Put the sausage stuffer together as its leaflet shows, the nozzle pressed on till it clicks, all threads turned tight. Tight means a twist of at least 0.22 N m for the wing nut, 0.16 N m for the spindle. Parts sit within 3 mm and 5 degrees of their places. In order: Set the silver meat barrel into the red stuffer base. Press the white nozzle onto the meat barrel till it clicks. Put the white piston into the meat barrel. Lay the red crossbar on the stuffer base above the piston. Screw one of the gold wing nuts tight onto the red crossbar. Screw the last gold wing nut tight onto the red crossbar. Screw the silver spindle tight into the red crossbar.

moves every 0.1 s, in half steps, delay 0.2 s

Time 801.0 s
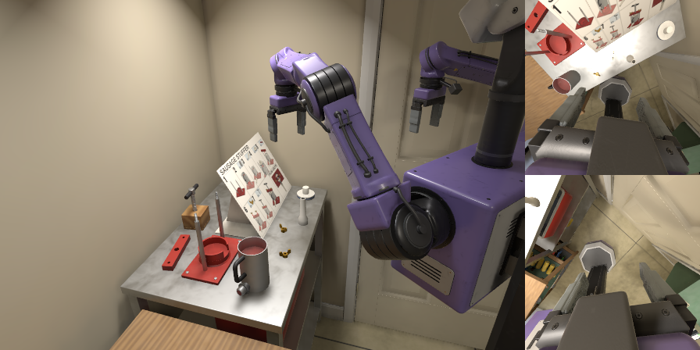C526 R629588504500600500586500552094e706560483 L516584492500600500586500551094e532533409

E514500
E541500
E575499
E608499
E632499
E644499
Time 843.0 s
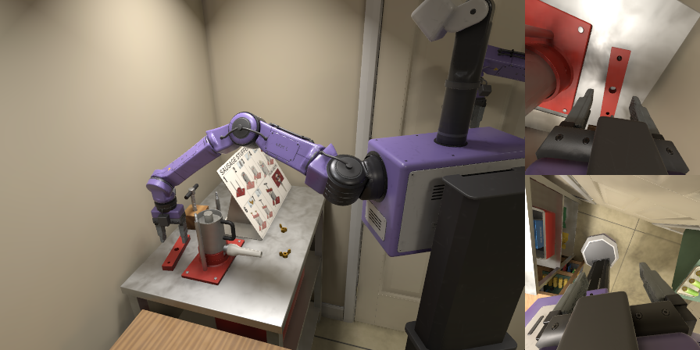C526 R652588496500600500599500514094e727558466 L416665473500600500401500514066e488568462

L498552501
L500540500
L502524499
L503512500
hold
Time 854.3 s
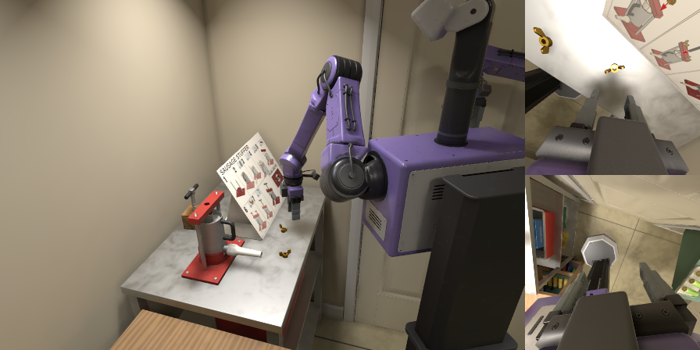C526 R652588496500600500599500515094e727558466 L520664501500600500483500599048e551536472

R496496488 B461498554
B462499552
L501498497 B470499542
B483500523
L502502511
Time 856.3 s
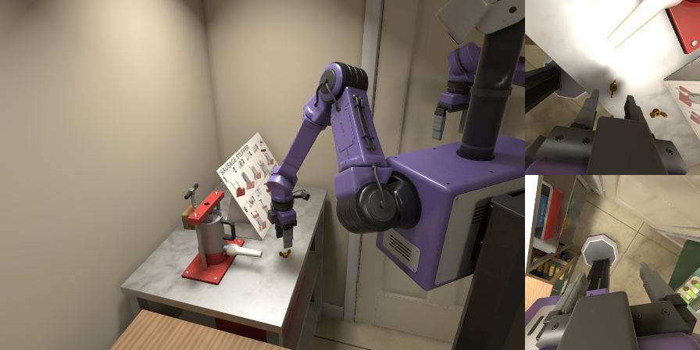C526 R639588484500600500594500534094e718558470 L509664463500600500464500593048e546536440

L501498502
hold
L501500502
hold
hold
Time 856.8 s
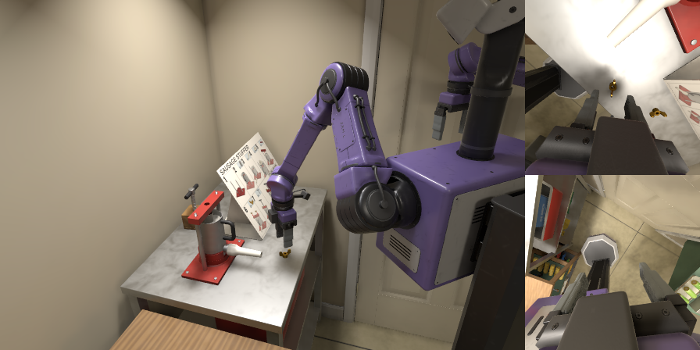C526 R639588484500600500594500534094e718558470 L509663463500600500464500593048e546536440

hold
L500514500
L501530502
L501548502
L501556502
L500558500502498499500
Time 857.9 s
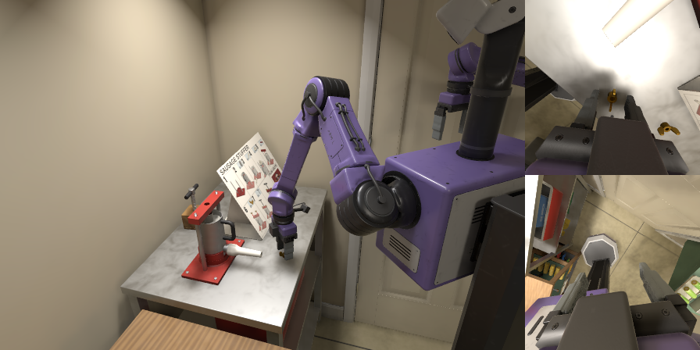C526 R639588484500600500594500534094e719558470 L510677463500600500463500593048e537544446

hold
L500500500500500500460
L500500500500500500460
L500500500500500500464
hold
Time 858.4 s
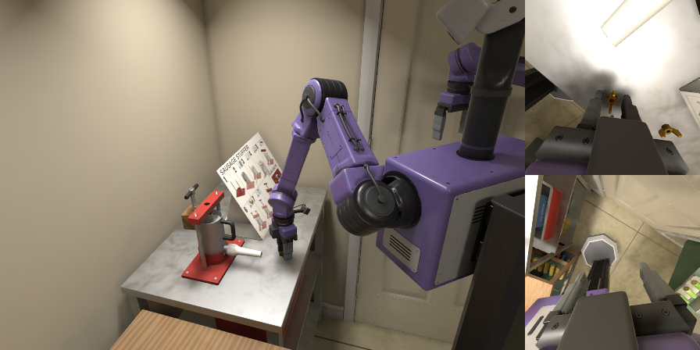C526 R639588484500600500594500534094e719558470 L510678463500600500463500593021e536545446

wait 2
L497476499
L494450501
L476416507500498500500
L457394513498496501500
L432384518498492501500
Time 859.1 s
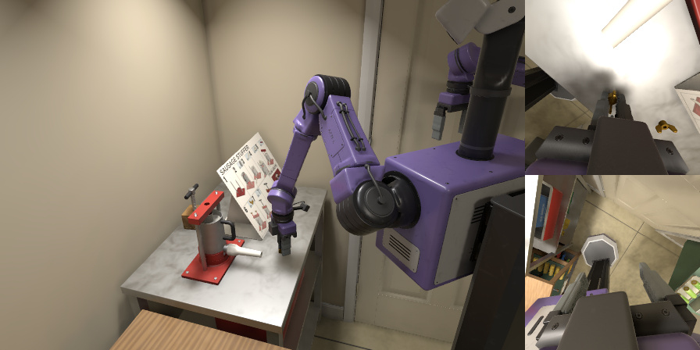C526 R639588484500600500594500534094e718558470 L509673464500600501463500593017e538543445

L413382524500490500500
L401382528500488500500
L397382529500488500500e492484482
L397382529500488500500e485490486
L397382529500488500500
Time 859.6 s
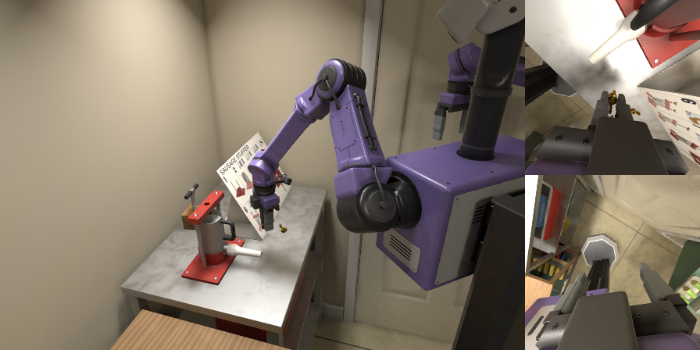C526 R639588484500600500594500534094e718558470 L494650468500600501457500591017e544534438

L397384529500488500500
L395388529498488501500
L390404530500488500500
L389422531500488500500
L396448527501488502500
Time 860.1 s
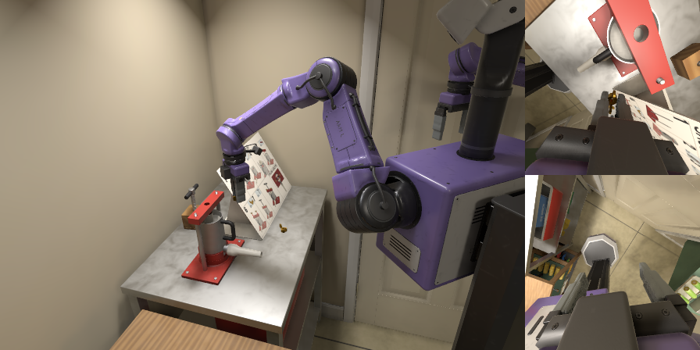C526 R639588484500600500594500534094e718558470 L473626474500600500450500587017e538533435

L414470523501490502500
L444488515
L473496509
hold
hold
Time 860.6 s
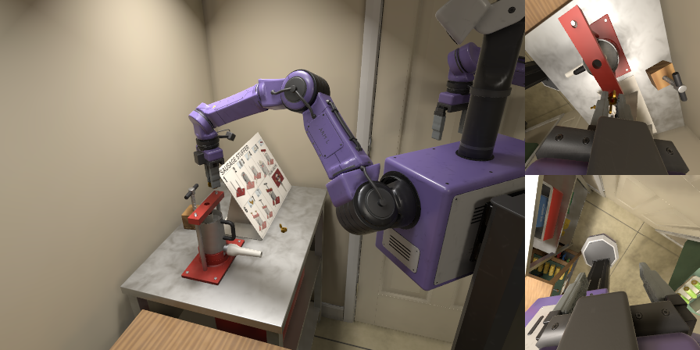C526 R639588484500600500594500534094e719558470 L455617479500600500444500583017e524538436

hold
hold
L505514504
L510526506498500501500
L513532507
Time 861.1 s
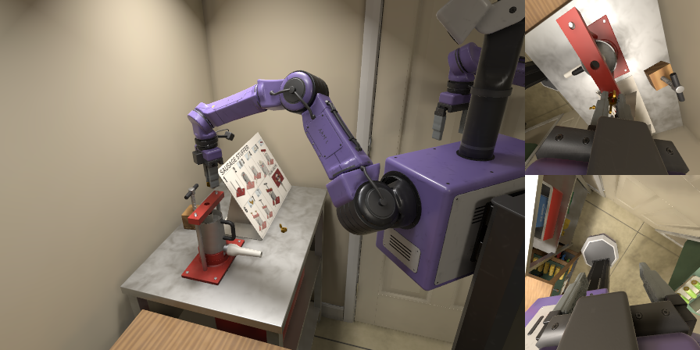C526 R639588484500600500594500534094e718558470 L454617479500600501444500583017e523539436

L509526504
L504520502
L500514500500504500500
L500508500500524500500
L500508500500548500500
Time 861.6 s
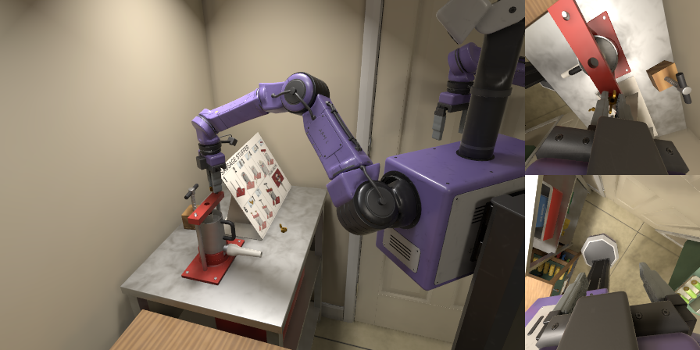C526 R639588484500600500594500534094e718558470 L456622480499600500444500583017e524540438

L500508500500570500500e492496491
L500508500500582500500
L500508500500590500500
L500508500499592498500
L500508500499592498500
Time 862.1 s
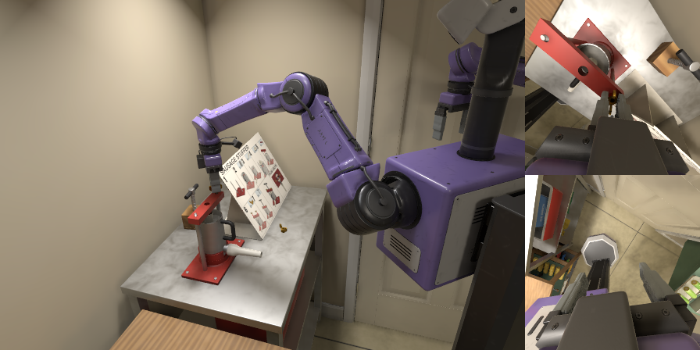C526 R640588484500600500594500534094e718558470 L456622480499600500479500598017e522540436

L500506500499588498500
L500502500499570498500
L500496500499548498500
L500494500
hold
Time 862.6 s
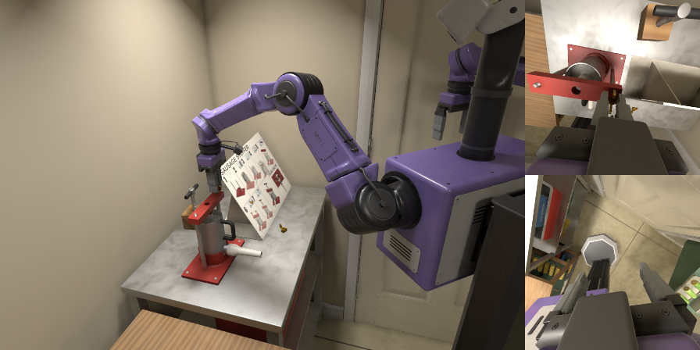C526 R639588484500600500594500534094e718558470 L456622480499600500537500593017e519538432

hold
hold
L502498499
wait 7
L502498499500500500525
hold
hold
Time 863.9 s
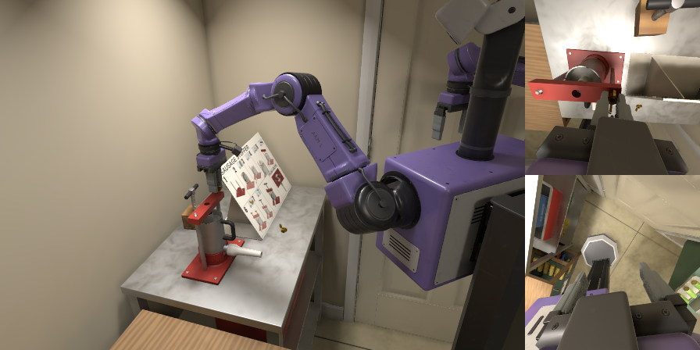C526 R639588484500600500594500534094e718558470 L456622480500600500543500590017e518538431

hold
L497500499
L494492494
L498484488
L513482474500498500500
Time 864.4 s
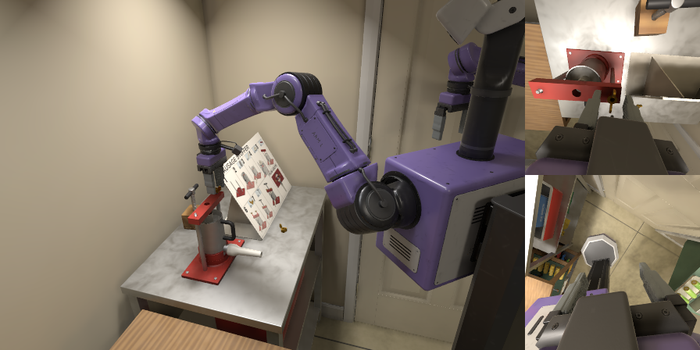C526 R639588484500600500594500534094e718558470 L456622480500600500543500590042e518538431

L529488465500494500500
L531496457500490500500
L519498457500488500500
L498500460499488498500
L480502468499488498500
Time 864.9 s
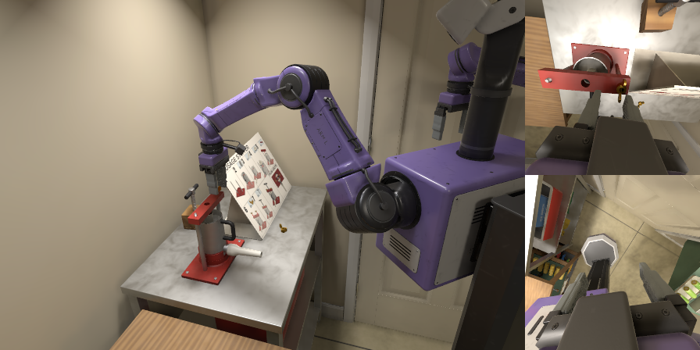C526 R639588484500600500594500534094e718558470 L459619474500600501540500592042e521534428

L459502477497488499500
L447502488498488501500
L441502506498488501500
L446502522500488500500
L458502535500488500500
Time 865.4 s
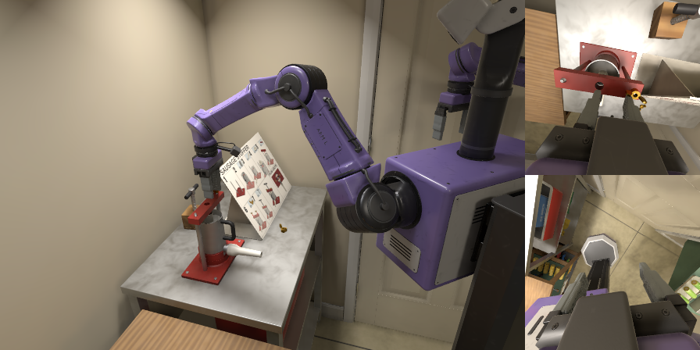C526 R640588484500600500594500534094e719558470 L454619470500600500533500595042e520533426

L477502541500488500500
L500500541501488502500
L522500536501488502500
L543500527501488502500
L556500514500488500500
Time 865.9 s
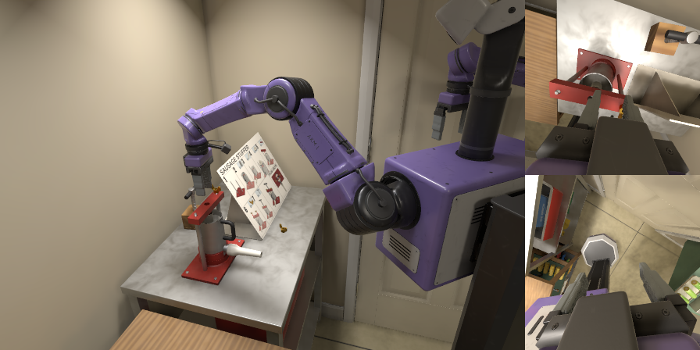C526 R639588484500600500594500534094e718558470 L448620476500600499524500597041e514540430

L564500499500488500500
L565500484500490500500
L554498470502490499500
L536498461502490499500
L509500458499488498500
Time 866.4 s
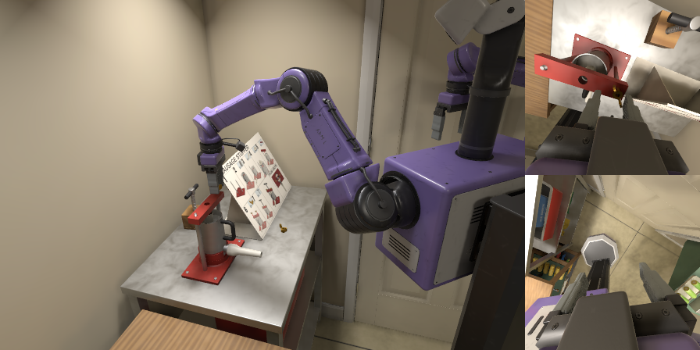C526 R639588484500600500594500534094e718558470 L459620477499600500516500599042e522536431

L487500461499488498500
L465500467499488498500
L452500476500488500500
L442500491500488500500
L441502506498488501500
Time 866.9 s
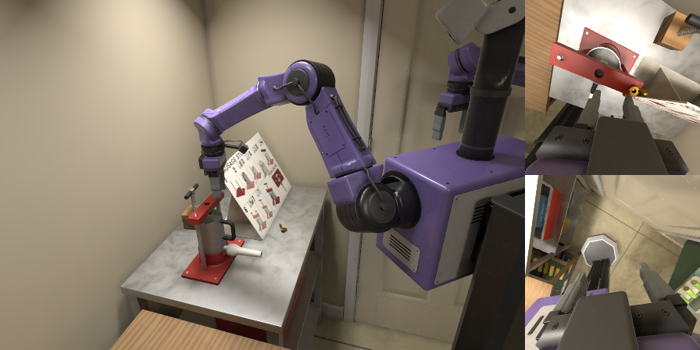C526 R640588484500600500594500534094e719558470 L459620470500600500508500600042e524532428

L448502522498488501500
L466502533500488500500
L491500542500490500500
L514500541501488502500
L534500536501488502500
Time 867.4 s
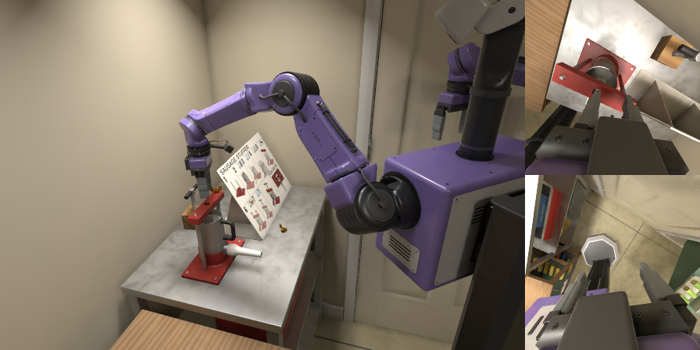C526 R639588484500600500594500534094e718558470 L449620472501600500500500600041e517538430

L551500529501488502500
L562500516502488499500e551480508
L565500502500490500500
L557498484500490500500
L543498471500490500500
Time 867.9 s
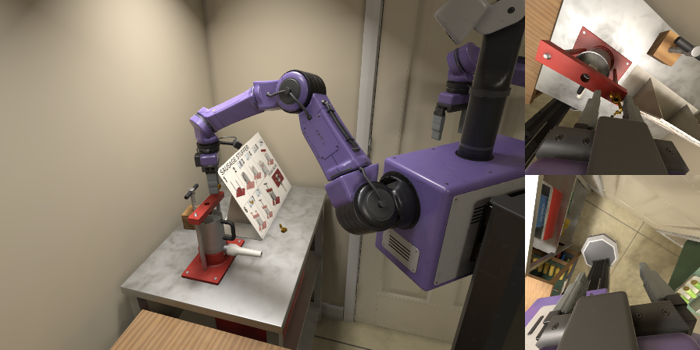C526 R639588484500600500594500534094e718558470 L457620478500600500492500600042e521538433

L520500461499488498500
L498500460499488498500
L476502461499488498500
L460500465500488500500
L446500478500488500500
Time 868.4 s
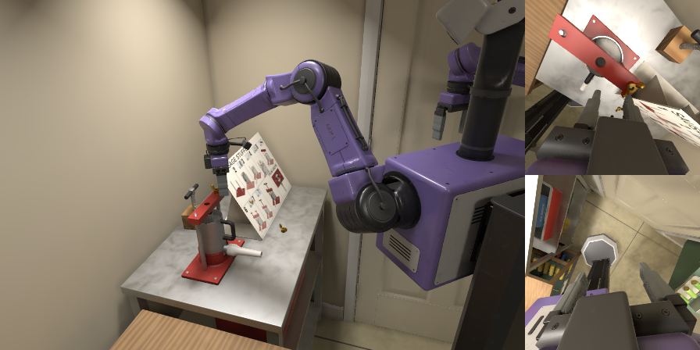C526 R639588484500600500594500534094e718558470 L463620473500600500484500599042e529533431

L442500491500488500500
L444502506500488500500
L457502522500488500500
L481502536500488500500
L503500542501488502500
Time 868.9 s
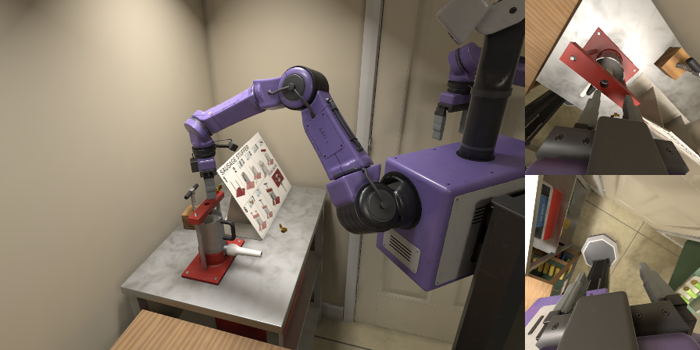C526 R639588484500600500594500534094e718558470 L453620470501600500476500597042e522536431

L525500544501488502500
L541500541501488502500
L554500531500488500500
L564500519500490500500
L562498500500490500500
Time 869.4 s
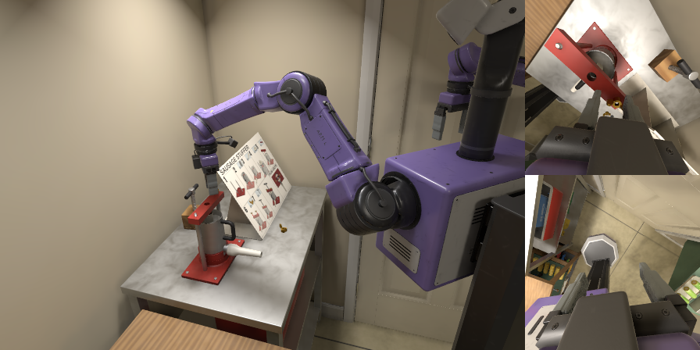C526 R639588484500600500594500534094e718558470 L455620477500600500468500595042e521539434

L550498483500490500500
L528500468500488500500
L508500461502488499500
L486500455499488498500
L469500458499488498500
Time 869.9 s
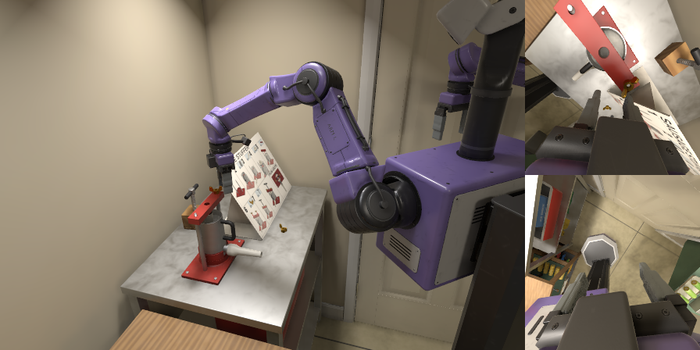C526 R640588484500600500594500534094e718558470 L465620476499600500460500592042e530535434

L454500464499488498500
L446500478500488500500
L444502495500488500500
L453502510500488500500
L470502528500488500500
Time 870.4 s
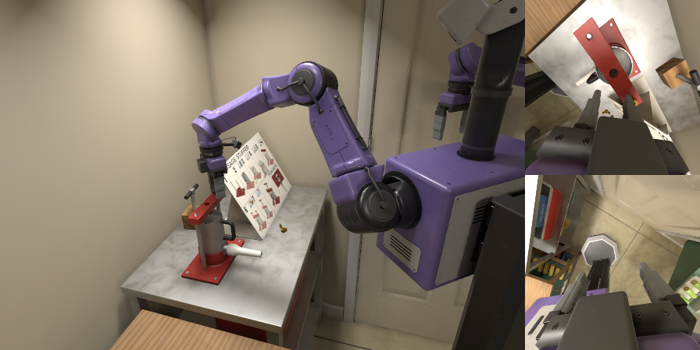C526 R640588484500600500594500534094e719558470 L458620469501600500453500588042e527534432

L490500540499488503500
L511500549499488503500e511518528
L525502548501480502500
L522506538500450500500
L513512527500418500500
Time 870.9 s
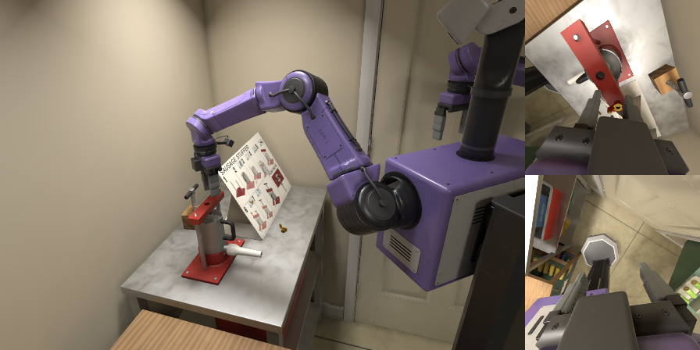C526 R639588484500600500594500534094e718558470 L454620475500600499446501584041e522539435

L504514516500392500500
L498516508500390500500
L496510505503420501500
hold
hold
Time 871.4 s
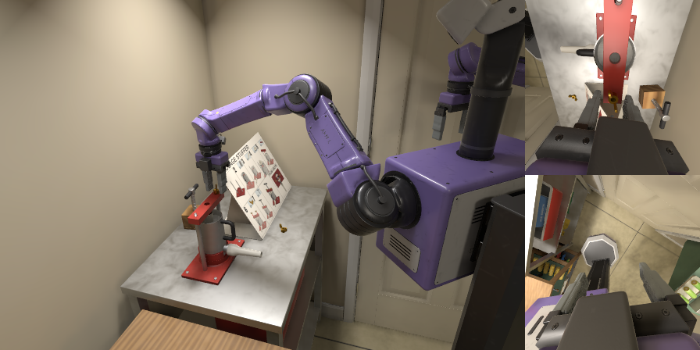C526 R639588484500600500594500534094e718558470 L456623480500600499408501538042e525542440

L502500499500496500500
hold
hold
L500500500500500500460
L500500500500500500460
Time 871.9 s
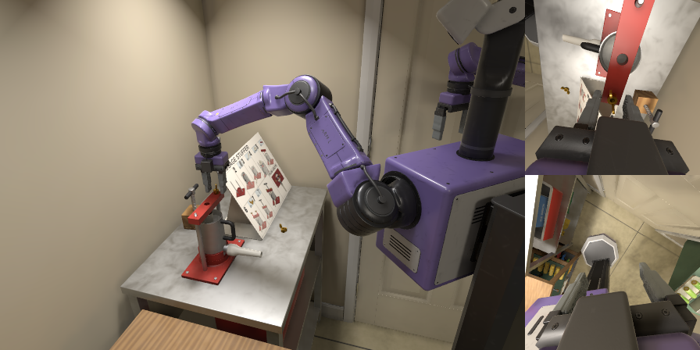C526 R639588484500600500594500534094e718558470 L456623480500600500404500527042e526543441

L500500500500500500460
L500500500500500500484
hold
L500500500500516500500
L500500500500542500500
L500500500500566500500e494496494
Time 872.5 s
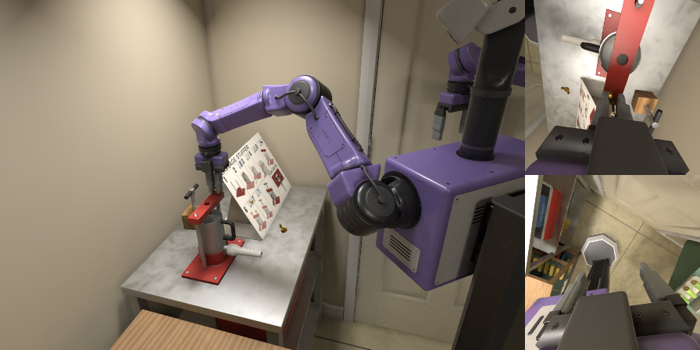C526 R639588484500600500594500534094e718558470 L456623480500600500404500527016e526543441

L500500500500582500500
L500500500500588500500
L500500500500590500500
L500500500500590500500
L500500500500586500500
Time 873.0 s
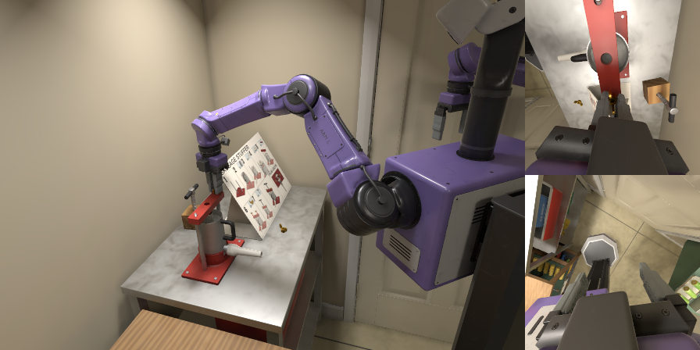C526 R639588484500600500594500534094e718558470 L456623480500600500423500564016e525542440

L500500500500578500500
L500500500500566500500
L500500500500558500500
L500500500500552500500
L500500500500550500500
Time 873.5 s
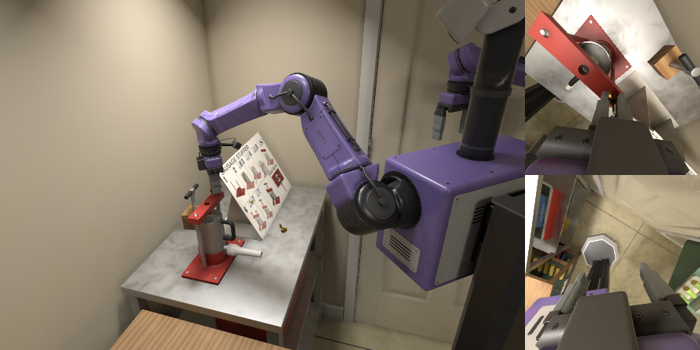C526 R639588484500600500594500534094e718558470 L456623480500600500472500596016e522540436

L500500500500548500500
L500500500500540500500e495500496
hold
hold
L500500500500500500500
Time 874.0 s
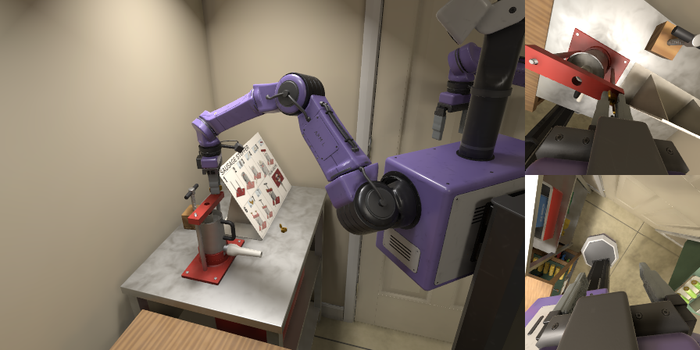C526 R639588484500600500594500534094e718558470 L456623480500600500504500600016e520539434

hold
hold
hold
hold
L500500500500500500526
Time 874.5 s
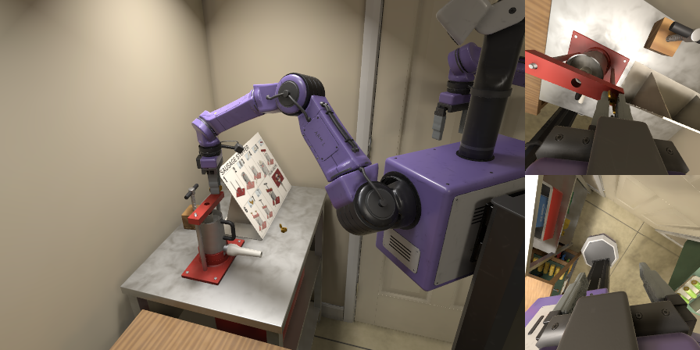C526 R639588484500600500594500534094e718558470 L456623480500600500507500600016e520539434

hold
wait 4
L500498500
L502480499
L503458501
L520442507500510500500
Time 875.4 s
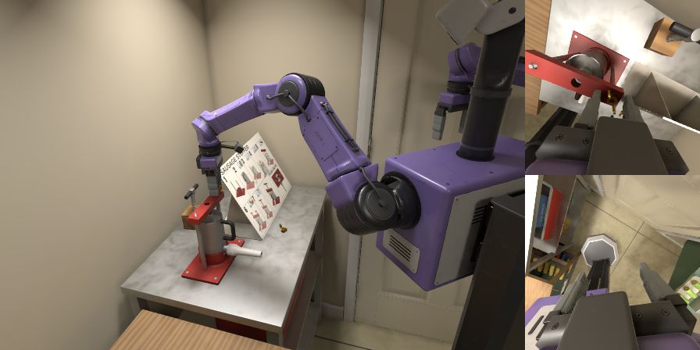C526 R639588484500600500594500534094e718558470 L456623480500600500507500600042e520539434

L545444514500520500500
L576476524500534500500
L599518533500544500506
L608562538500550500500
L608592538500550500500
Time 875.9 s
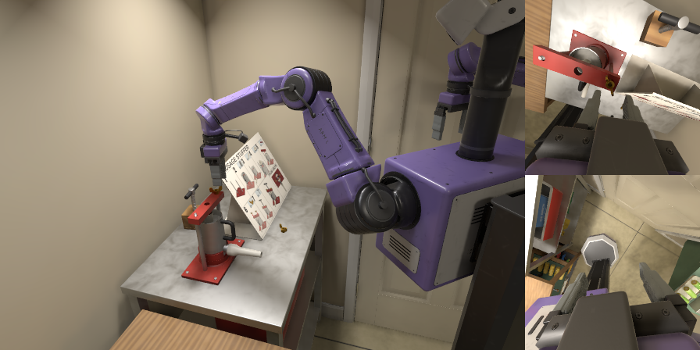C526 R639588484500600500594500534094e718558470 L461615482499600500516500599042e525535432

L603610536499548498500
L602616534499548498500
L601618533499546498500
L601618533500546500500
L601618533500546500500
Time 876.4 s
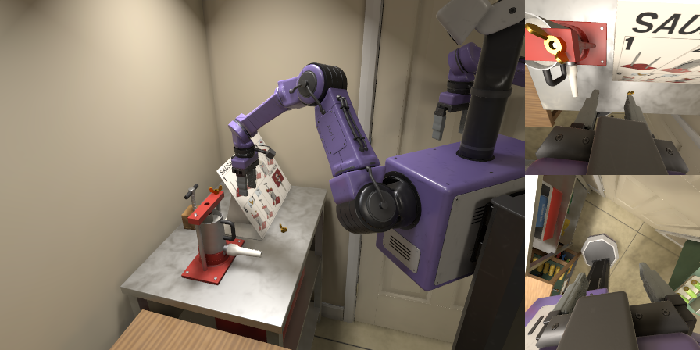C526 R639588484500600500594500534094e718558470 L483632490500600500549500587048e533535436

L599616533502546499500
L587604529502542499500
L574586525502534499500
L550558515500522500500
L528530509500512500500
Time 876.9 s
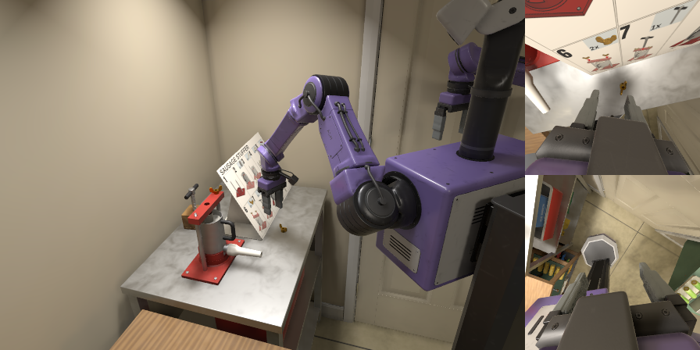C526 R639588484500600500594500534094e718558470 L503656496500600500574500567048e536543445

hold
hold
hold
L498516501
L498530501502500499500
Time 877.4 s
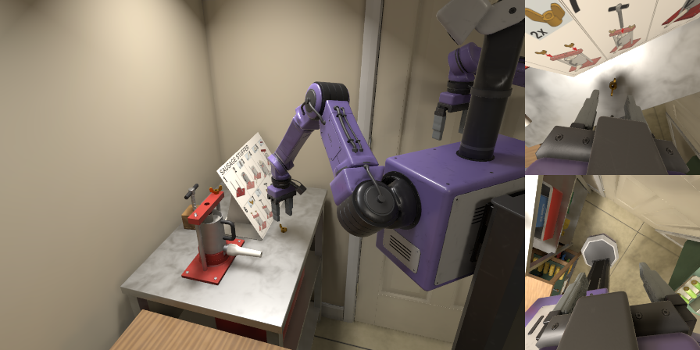C526 R639588484500600500594500534094e718558470 L510663499500600500581500559048e538547448

L501548502e496530521
L501556502
L501560502
L500556500
L500542500
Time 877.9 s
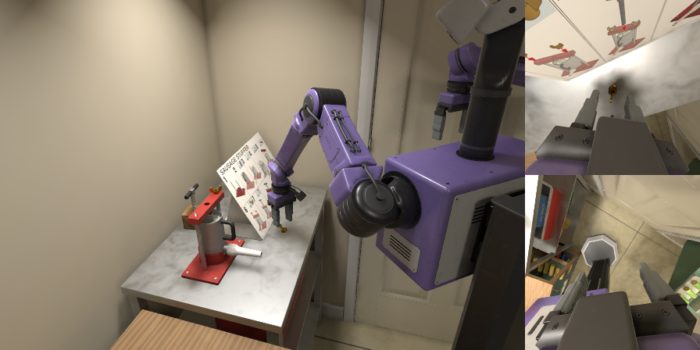C526 R639588484500600500594500534094e718558470 L510671499500600500581500559048e537551451

L500526500
hold
hold
hold
L499500498500500500460
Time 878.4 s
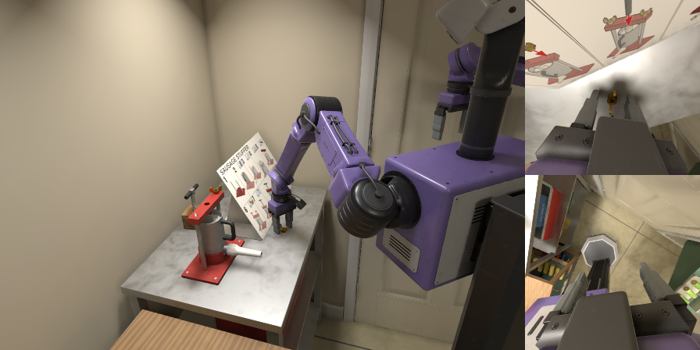C526 R639588484500600500594500534094e719558470 L510678499500600500581500559048e536557454

L499500498500500500460
L500500500500500500461
L500500500
hold
hold
L497476499500498500500
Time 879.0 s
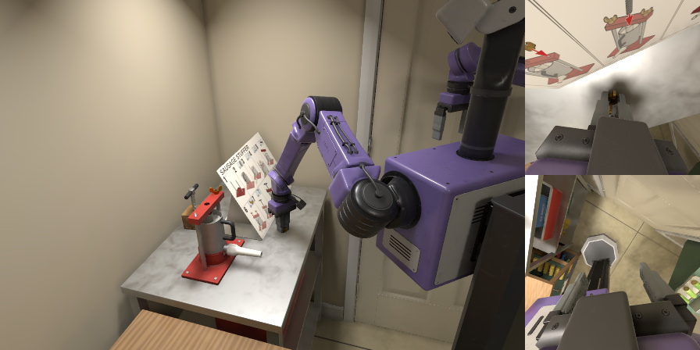C526 R639588484500600500594500534094e718558470 L510678499500600500581500559017e536557454

L493450495500494500500
L479420482500478500500
L461404467500460500500
L441400448500438500500
L426402438500422500500
L418408432497412499500
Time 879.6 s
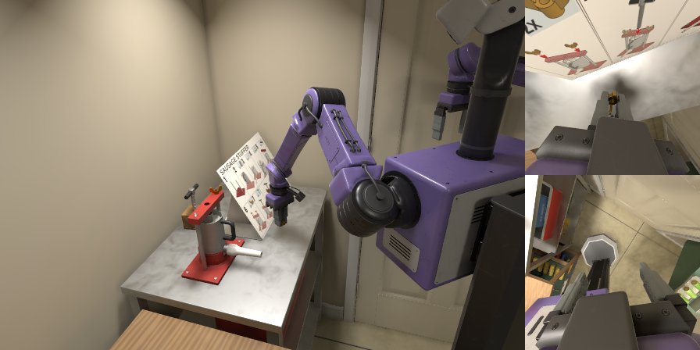C526 R639588484500600500594500534094e718558470 L507668497500600501575500566017e537549450

L412410430497408499500
L411410428499408498500
L411410428500408500500
L413410427500408500500
L413410427498408501500e506478474
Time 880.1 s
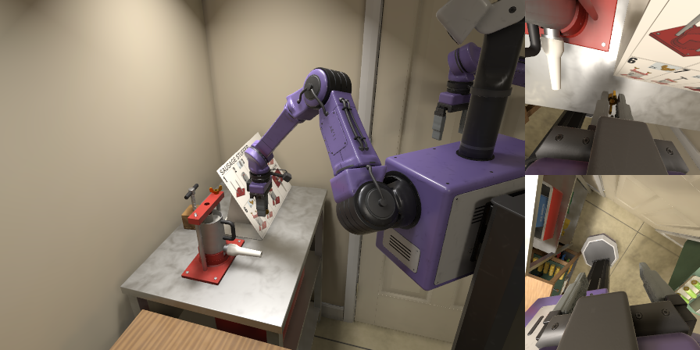C526 R639588484500600500594500534094e718558470 L491648484500600500525500597017e537538440

L413410427498408501500
L412412430498408501500
L413416432500410500500
L415426431500410500500
L418444432500414500500
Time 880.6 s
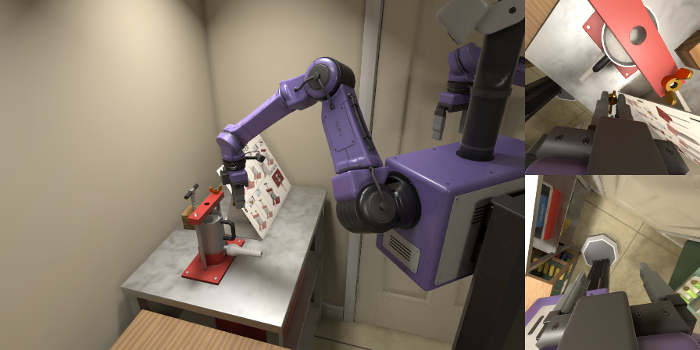C526 R639588484500600500594500534094e718558470 L473630469500600500460500592017e536532434

L419462433500414500500
L420476435498416501500
L420486435498416501500
L428492442498426501500
L441494453501438502500
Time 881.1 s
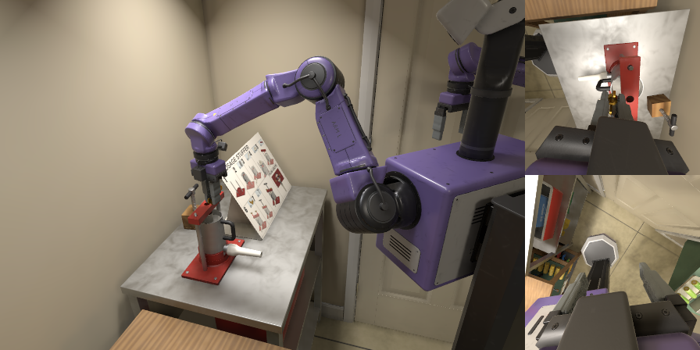C526 R639588484500600500594500534094e718558470 L456618455500600500414500551017e530532431

L464496470501460502500
L482498485
hold
hold
hold
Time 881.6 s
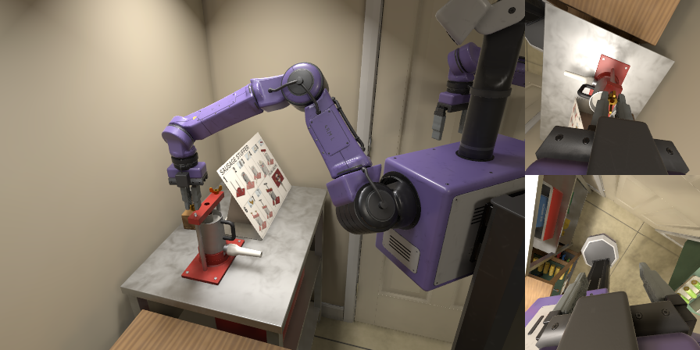C526 R639588484500600500594500534094e718558470 L445617446500600500401500514017e523535430

hold
L501512506e500510512
L501524511497500499500
L501530513
L500526509
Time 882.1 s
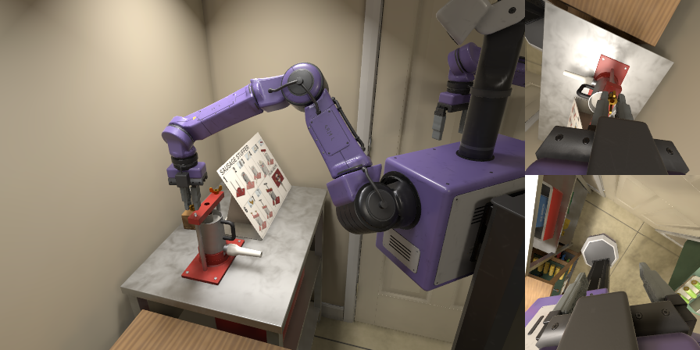C526 R639588484500600500594500534094e718558470 L445617446499600500401499513017e523535431

L500520504
L500514500502504499500
L500506500503524501500
L500506500500548500500
L500506500500570500500
